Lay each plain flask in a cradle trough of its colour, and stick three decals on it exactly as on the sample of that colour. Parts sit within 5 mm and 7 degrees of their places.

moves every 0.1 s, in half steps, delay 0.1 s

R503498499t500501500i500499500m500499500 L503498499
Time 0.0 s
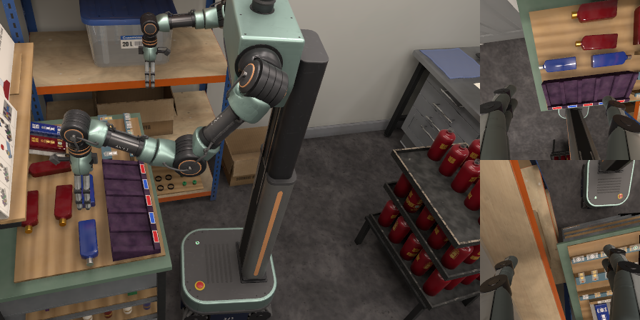C545 R441773638500600500511500401126t500425646i512574647m488574647e518701650 L419753460500600500488500599126t500575645i512426647m488426647e495720468

R493494496500518500500t500509500i500491500m500491500 L489498496499500502500
R478492491500544500500t500512500i500488500m500488500 L467496491501500504500
R471490486497562501500t500511500i500489500m500489500 L449488477499500510500
R472490482497568501500t500508499i500490499m500490499 L440478459499500515500
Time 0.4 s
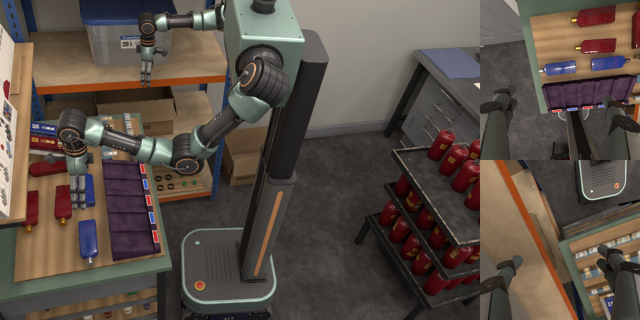C545 R439773637500600500497500400115t500433646i512565647m488565647e517703648 L416753460499600500488500599126t500575645i512426647m488426647e492718467

R479490480498568499500t500506500i500489500m500489500 L472466444498500518500
R487490477497568501500t500506500i500489500m500489500 L524454434499500523500
R495488477499568502500t500506500i500488500m500488500 L573454440498500527500
R502488475499570502500t500507500i500490500m500490500 L599458451498500527500
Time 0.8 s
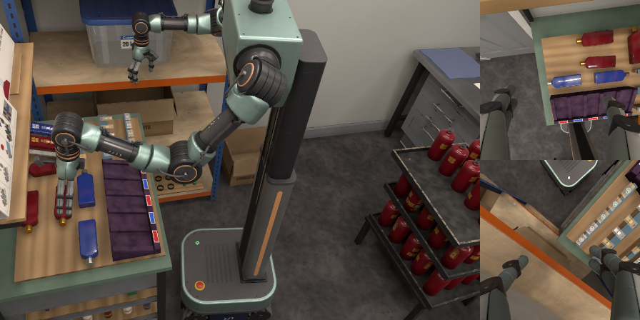C545 R433771633499600498450498413093t500442646i512552647m488552647e513707644 L410747449487599498488500599126t500575645i512426647m488426647e492718459

R504492474499568502500t500508500i500496500m500496500 L609468464498500525500
R504494476499568502500t500508500i500497500m500497500 L610474473498500525500
R506496477499568502500t500502500i500499500m500499500 L605482482499500523500
R509496478499570502500t500505500i500491499m500491499 L601488489498500518500
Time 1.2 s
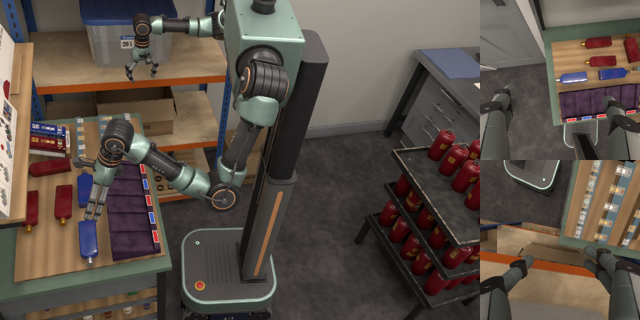C545 R433770628497600498411496454075t500452646i512544647m488544647e513709642 L434739441465594496488500599126t500575645i512426647m488426647e518725443

R513496479499568504500t500502500i500499500m500499500 L588492495500500513500
R515496480499568504500t500504500 L573494501499500508500
R518498483499568502500 L547496503501500504500
R518500485499568502500
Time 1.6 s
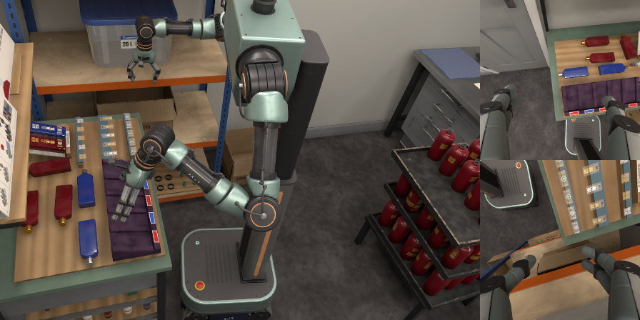C545 R436769623494600500400494502070t500455646i512542647m488542647e516710641 L451737441457590495488500599126t500575645i512426647m488426647e544716421

R520502485499570502500 L502500501
R521502486501570503500
R527500488501568503500
R531500489501568503500
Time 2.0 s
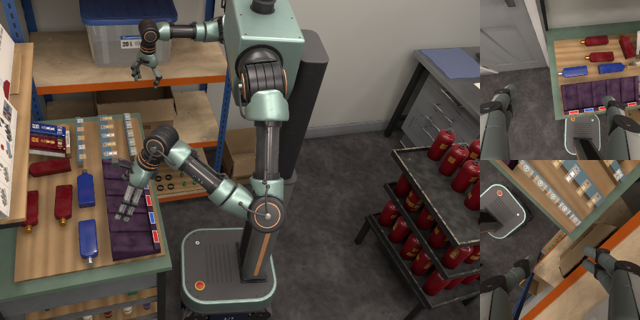C545 R440770620494600504414493550069t500456646i512542647m488542647e520712640 L451738441457590495488500599126t500575645i512426647m488426647e546713418

R536502493501568503500
R539504496502566501500
R530502497500550500500
R515500501500524500500
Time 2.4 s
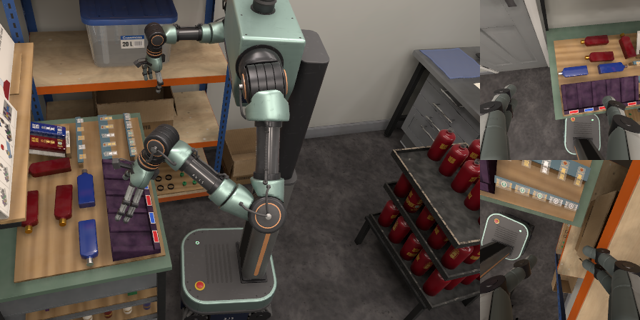C545 R447770619495600507447491584069t500456646i512542647m488542647e525711641 L452737441457590495488500599126t500575645i512426647m488426647e547713418

R504500501
R500500500500500500500
hold
hold
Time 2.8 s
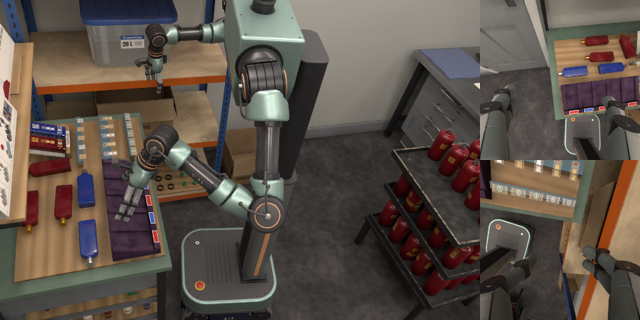C545 R447771619495600507452491587069t500456646i512542647m488542647e526711641 L451738441457590495488500599126t500575645i512426647m488426647e546713418

R504496499
R506496500 L506496500
hold
hold
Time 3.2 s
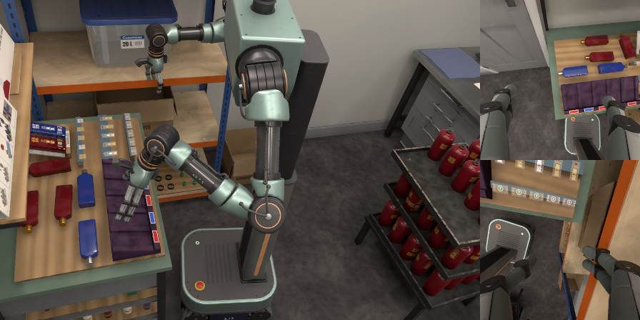C545 R448770619495600507452491587069t500456646i512542647m488542647e526711641 L452737441457590495488500599126t500575645i512426647m488426647e547713418

hold
hold
B500499505
B499497512
B499495521
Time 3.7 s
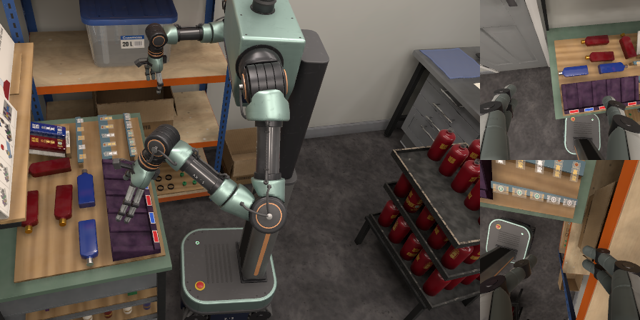C545 R447770618495600507451491587069t500456646i512542647m488542647e525711641 L453737440457590495487500599126t500575645i512426647m488426647e547713417

B499494528
B499493536
B498491544
B498489551
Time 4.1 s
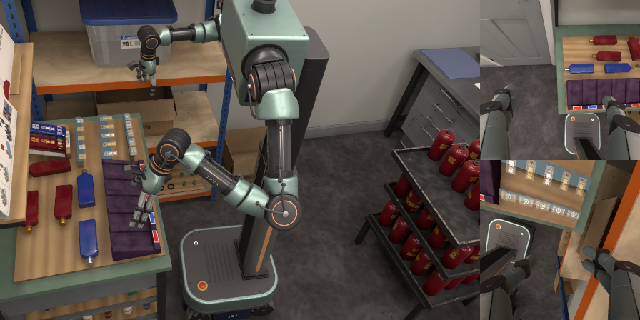C545 R440770612495600507443491582069t500456646i512542647m488542647e517711642 L462737435458590491478500598126t500575645i512426647m488426647e556713420

B498487558
B498486563
B498485569
B498484574
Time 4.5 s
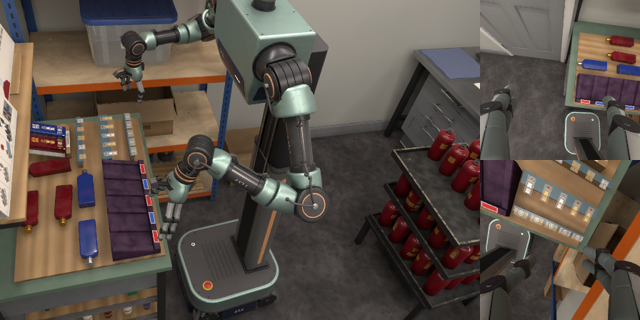C545 R429770600494600506432491572069t500456646i512542647m488542647e499711640 L477737427459590485464500593126t500575645i512426647m488426647e574713428

B498483578
B498483579
B498482583
B497482584
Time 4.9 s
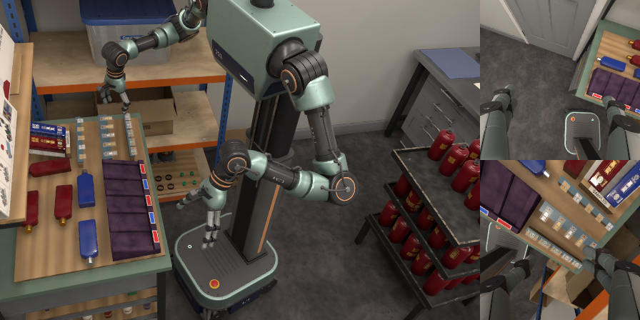C545 R415770575492600504415491553069t500456646i512542647m488542647e475711633 L505737421465590475441500581126t500575645i512426647m488426647e596713444

B497482586
B498482586
B498481585
B497482581
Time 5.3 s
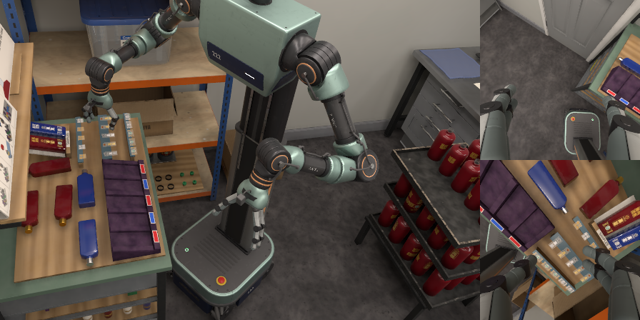C545 R408770551492600502406491533069t500456646i512542647m488542647e451711620 L530737421471590468425500566126t500575645i512426647m488426647e616713467

B497483579
B498484576
B498485571
B498485567
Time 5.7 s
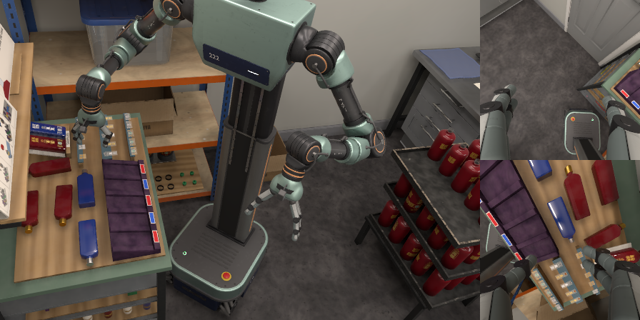C545 R407770523491600500401491507069t500456646i512542647m488542647e432711602 L558737429481590461410500544126t500575645i512426647m488426647e629713492

B498486563
B498488557
B498490551
B499491543
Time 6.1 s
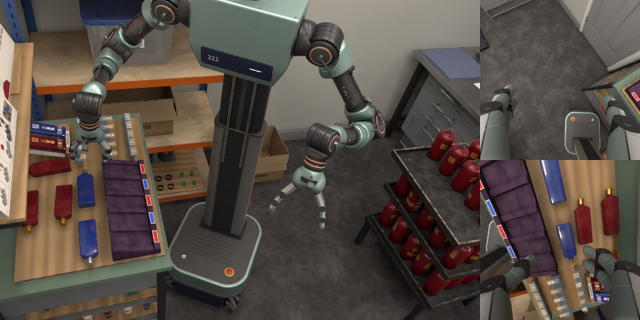C545 R410771503491600499401491489069t500456646i512542647m488542647e421711585 L576737437488590458404500528126t500575645i512426647m488426647e634713513

B499492535
B499494527
B499496518
B500498510
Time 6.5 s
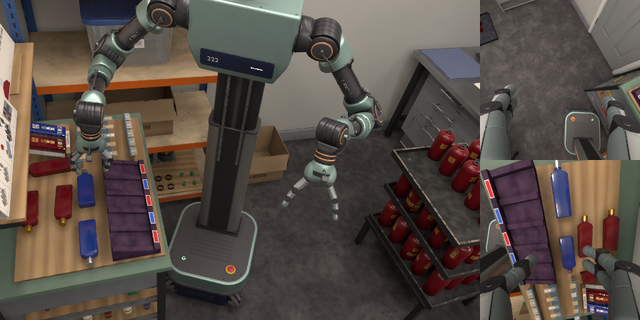C545 R413771493492600498402491480069t500456646i512542647m488542647e416711574 L585737444492590457402500518126t500575645i512426647m488426647e636713526

hold
hold
hold
hold
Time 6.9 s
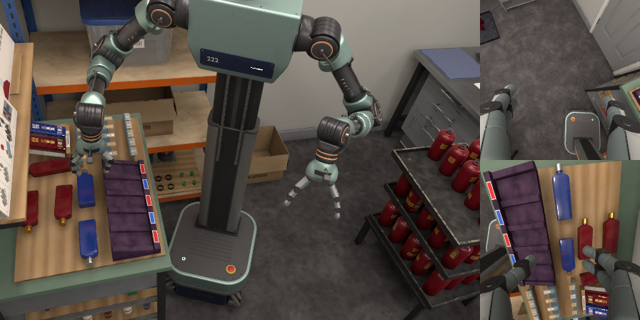C545 R414771492492600498403491479069t500456646i512542647m488542647e415711572 L586737444492590457401500517126t500575645i512426647m488426647e636713528

hold
hold
R499506502e501508498 L501506503e498508499
R501518503e501520498 L501518503e498520499
R502532501e500536500 L501532503e498534499
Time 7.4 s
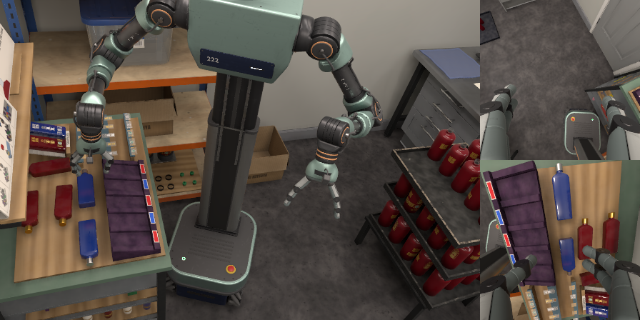C545 R414771492492600498403491479069t500456646i512542647m488542647e415711573 L586738444492590457401500517126t500575645i512426647m488426647e636713528

R502544501e504546499 L499546502e497546503
R499554502e508552501 L499554502e493552508
R499548502e504546499 L501548503e496546505
R501542503e502544501 L501542503e500542500
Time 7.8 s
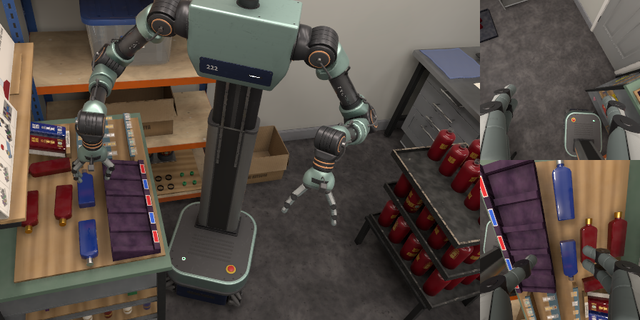C545 R414780492491600498403491479069t500456646i512542647m488542647e416720573 L586747444492590457401500517126t500575645i512426647m488426647e635722529

R501536503e498540499 L501536503e501540498
R501540503e500544500 L499540502e498544499
R502542501e500544500 L500542500e498544499
R502540501e500542500 L500540500e501542498
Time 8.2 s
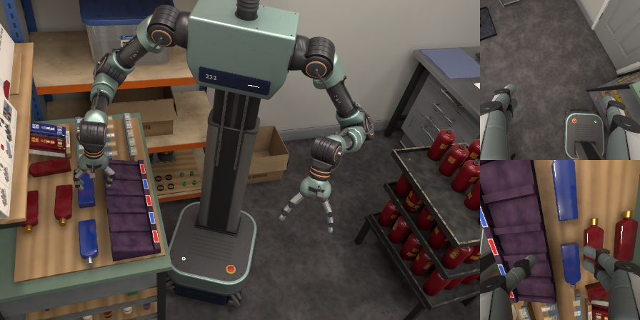C545 R414790492492600498403491479069t500456646i512542647m488542647e416729573 L586756444492590457401500517126t500575645i512426647m488426647e635731530

R501540503e500542500 L501538503e501542498
R499536502e496540501 L501536503e503540497
R499528502e490536499 L501528503e507536492
R501512503e492520499 L501514503e507520492
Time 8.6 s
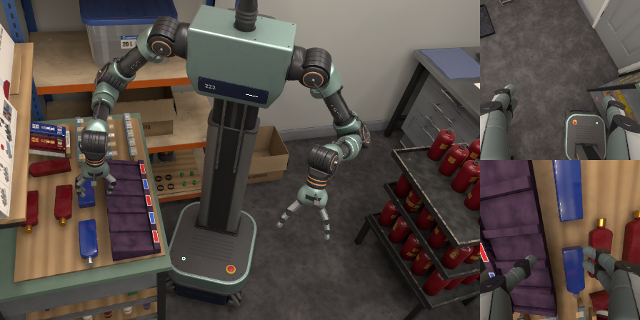C545 R414799492492600498403491479069t500456646i512542647m488542647e416738573 L586765444492590457401500517126t500575645i512426647m488426647e635740529

hold
L501498503
R499500502
hold
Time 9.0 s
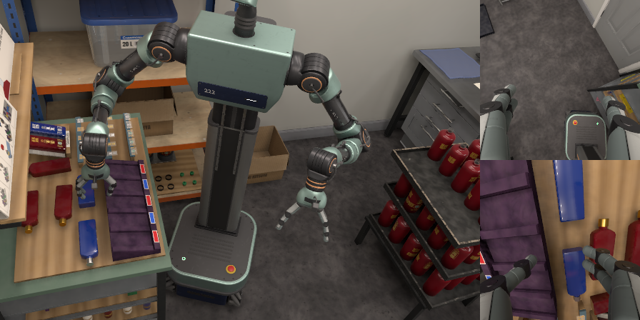C545 R414800492492600498403491479069t500456646i512542647m488542647e415741573 L586767444492590457401500517126t500575645i512426647m488426647e636743528

hold
R485500501
R462504500
R435508498
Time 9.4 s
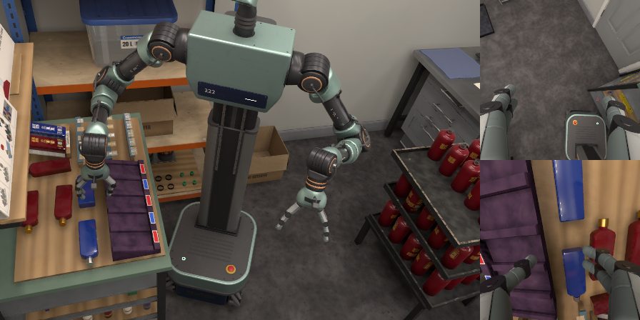C545 R413800492492600498403491479069t500456646i512542647m488542647e414740572 L586767444492590457401500517126t500575645i512426647m488426647e636743528

R415512495
R405516494500498500500
R405518494
R422522495
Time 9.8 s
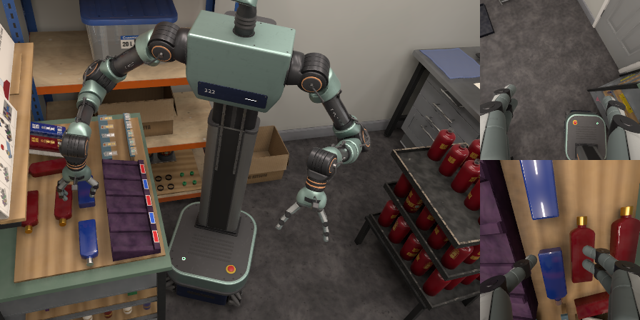C545 R396803490492600498403492478069t500456646i512542647m488542647e407733570 L586767444492590457401500517126t500575645i512426647m488426647e636743528

R444526498
R468520500
R489508503
R499500502
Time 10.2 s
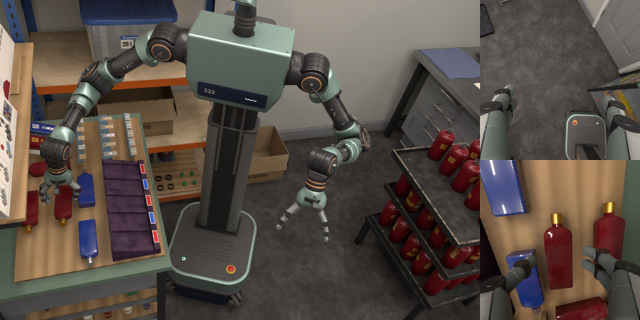C545 R383808489492600498403492478069t500456646i512542647m488542647e406734566 L586767444492590457401500517126t500575645i512426647m488426647e636743528

hold
hold
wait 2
R500498500
hold
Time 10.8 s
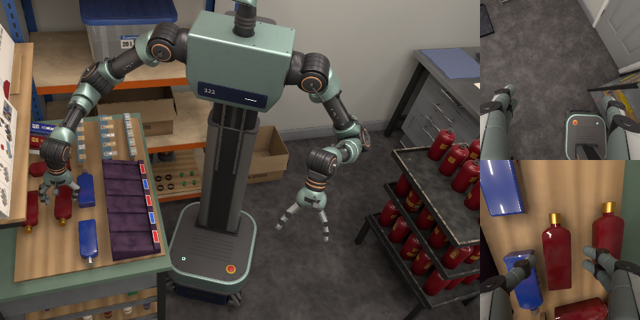C545 R383809489492600498403491478069t500456646i512542647m488542647e406734566 L586767444492590457401500517126t500575645i512426647m488426647e636743528

hold
R503516499500500494500t500498500i500502500m500502500
R505536497501500490500i500503500m500503500
R505544497502500488500
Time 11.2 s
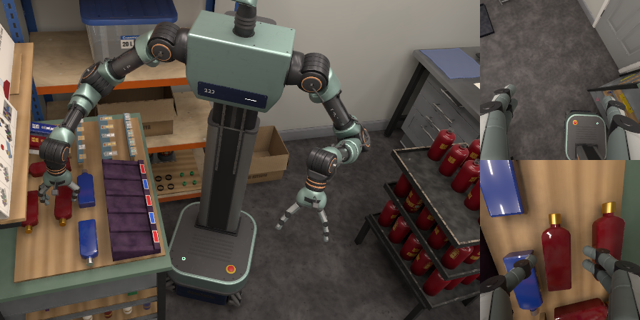C545 R383810489493600498403493478070t500456646i512543647m488543647e407735565 L586767444492590457401500517126t500575645i512426647m488426647e636743528

R502542501503500492500
R500536500501500496500
R501528503
R501514503
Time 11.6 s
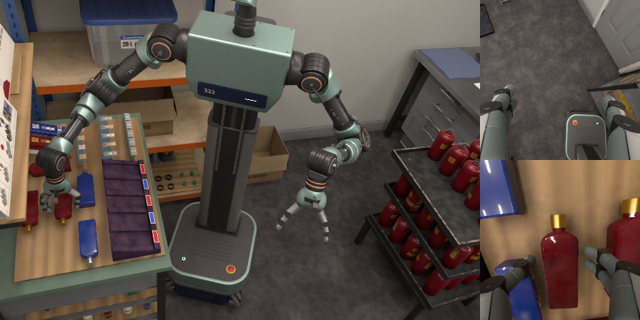C545 R384819488500600500402500478074t500454646i512545647m488545647e412740560 L586767444492590457401500517126t500575645i512426647m488426647e636743528

R501504503500500500500
hold
hold
Rt500504500i500496500m500496500
Rt500511500i500488500m500488500
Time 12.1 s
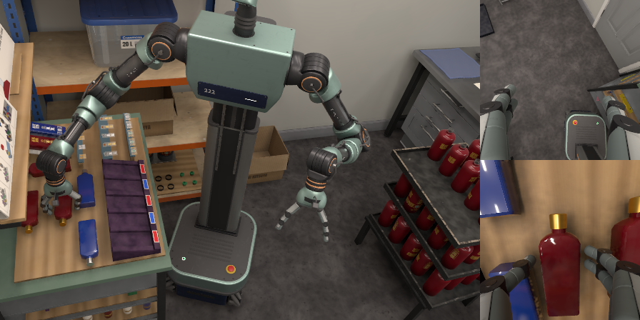C545 R384821488500600500403500478074t500454646i512545647m488545647e413741559 L586767444492590457401500517126t500575645i512426647m488426647e636743528

Rt500511500
Rt500507500i500494500m500494500
Rt500508498i500494499m500494499
Rt500520495i500486497m500486497
Rt500531490i500477494m500476494
Rt500531489i500475493m500475493
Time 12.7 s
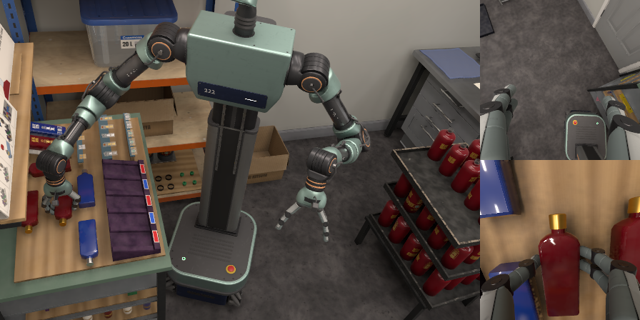C545 R384821488500600500403500478053t500465645i512535646m488535646e413741559 L586767444492590457401500517126t500575645i512426647m488426647e636743528

R501494503t500532489i500473493m500473493
R501478503t500531489i500474493m500474493
R503456503499500502500t500530490i500475494m500475494
R510436514496506507500t500529491
R527426521494516511500i500476494m500476494
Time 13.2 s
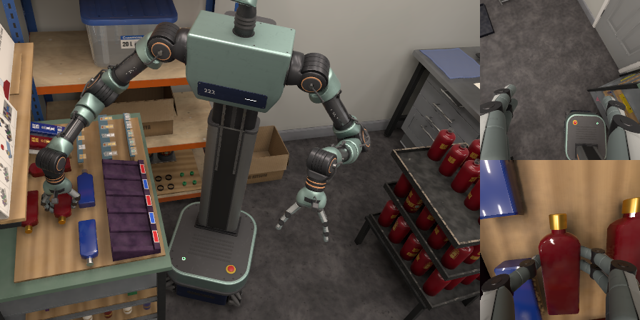C545 R384817488499600500403499478052t500466645i512535646m488535646e411739561 L586767444492590457401500517126t500575645i512426647m488426647e636743528

R561424520493530508500t500528491
R592430509491546501500
R608440494491558497500
R609450477491564497500
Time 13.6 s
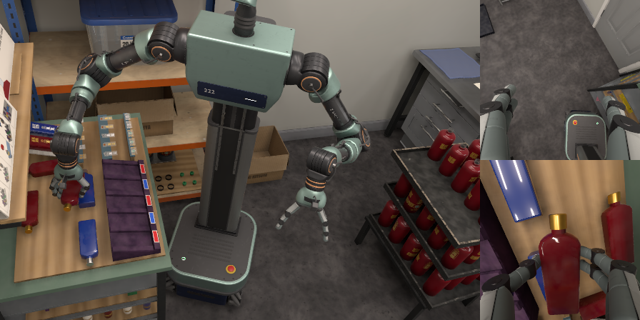C545 R395803492493600495400493498052t500466645i512535646m488535646e403727572 L586767445493590457401500517126t500575645i512426647m488426647e636743528

R602460466488566498500
R600464459487568500500
R589472460489564503500
R588478457491560503500
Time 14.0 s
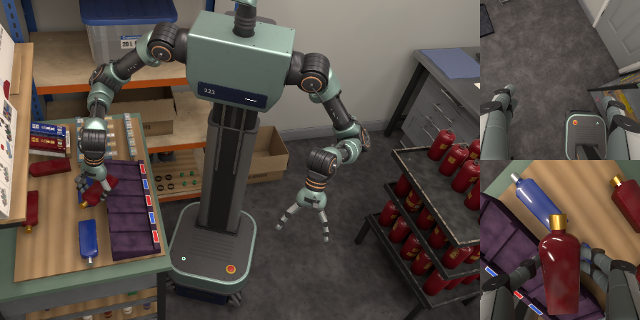C545 R416794485491599490411496545052t500466645i512535646m488535646e415741570 L586767444493590457401500517126t500575645i512426647m488426647e636743528

R583486454491556503500
R576492449492552504500
R571498446494550504500
R566514435494550506500
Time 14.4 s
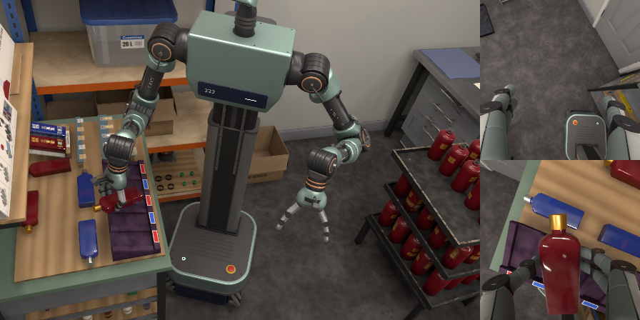C545 R433791476484598488437499577052t500466645i512535646m488535646e448760557 L586767444493590457401500517126t500575645i512426647m488426647e636743528

R556530426494548506500
R533540433496538505500
R510540451497526503500
R496526475497514503500
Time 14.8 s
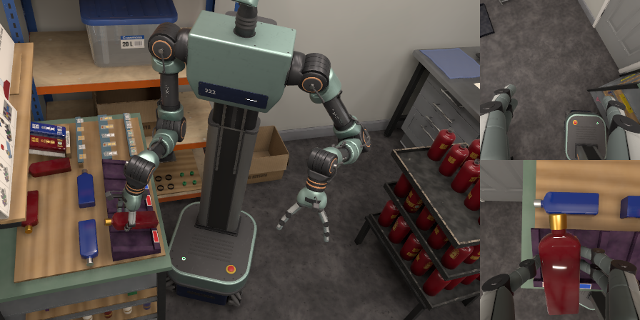C545 R445796461477597492466500594052t500466645i512535646m488535646e474761541 L587767444492590457401500517126t500575645i512426647m488426647e636743528

R496508494
hold
hold
hold
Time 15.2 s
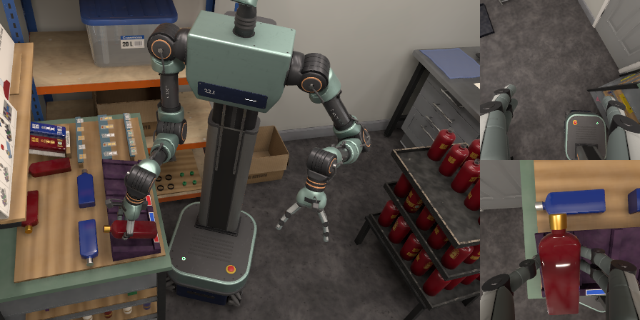C545 R445800457475596492472500596052t500466645i512535646m488535646e474760539 L586767444492590457401500517126t500575645i512426647m488426647e636742528

hold
R497498501
R497498503
R497498503
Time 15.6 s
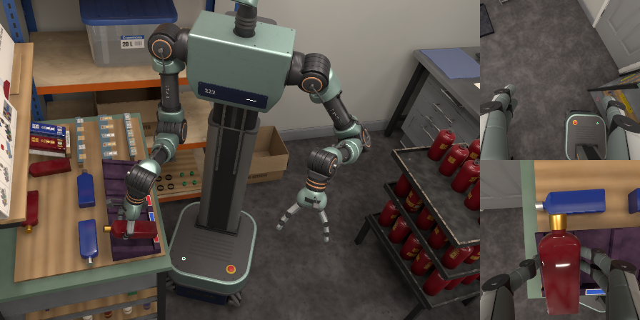C545 R445800458475596492472500596052t500466645i512535646m488535646e474760539 L586767444492590457401500517126t500575645i512426647m488426647e636743528

hold
hold
R494512500501500498500
R491526497
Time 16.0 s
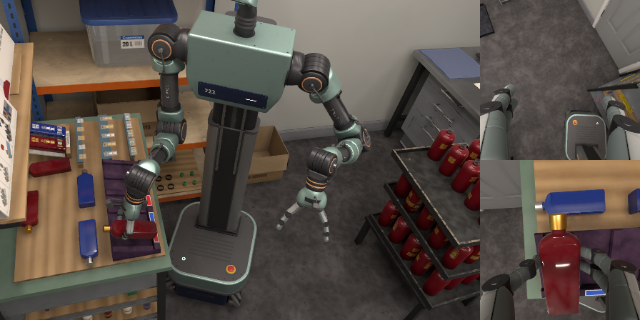C545 R445800458475596492472500596052t500466645i512535646m488535646e474760539 L586767444492590457401500517126t500575645i512426647m488426647e636743528

R488532498
R488530498
R492524499
R496516501
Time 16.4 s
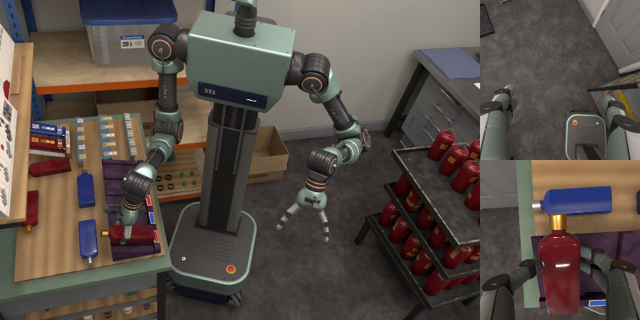C545 R442807457475597493472500596052t500466645i512535646m488535646e471760539 L586767444492590457401500517126t500575645i512426647m488426647e636743528

R497512503
R499508504
R499502502
hold
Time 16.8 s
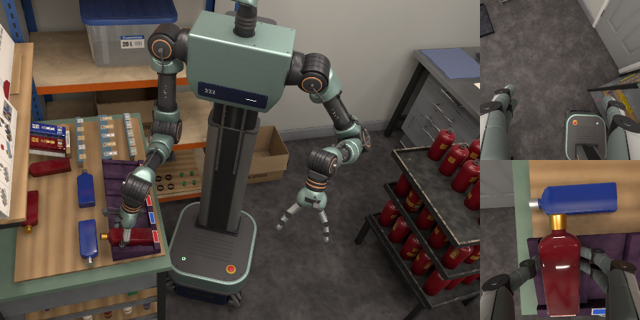C545 R442810457475597493472500596052t500466645i512535646m488535646e470760539 L586767444492590457401500517126t500575645i512426647m488426647e636743528

hold
R499498502t500521494i500482496m500482496
Rt500507499i500494499m500494499
Rt500499500i500501500m500501500
Rt500498500i500502500m500502500
Rt500498500i500503500m500503500
Rt500497500i500504500m500504500
Ri500503500m500503500
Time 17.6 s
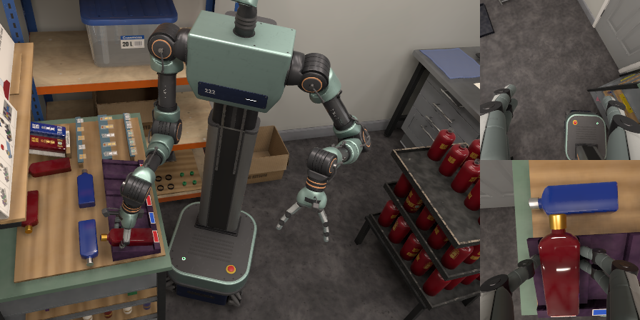C545 R442810457476597492472500596057t500463645i512537646m488537646e470760539 L586767444492590457401500517126t500575645i512426647m488426647e636743528

Ri500501500m500501500
R501496503
R505482504t500499500
R509466505
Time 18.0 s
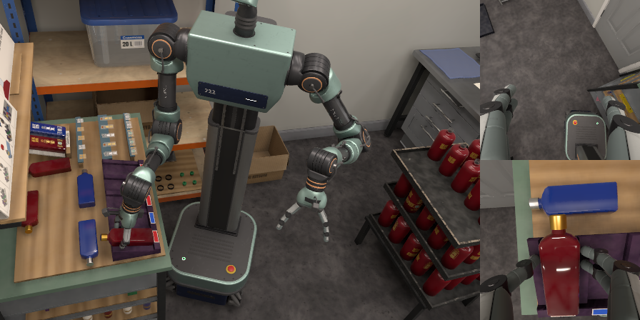C545 R442810457475597492472500596062t500461645i512539646m488539646e470760539 L586767444492590457401500517126t500575645i512426647m488426647e636743528

R511456506
R511456506
R507472504
hold
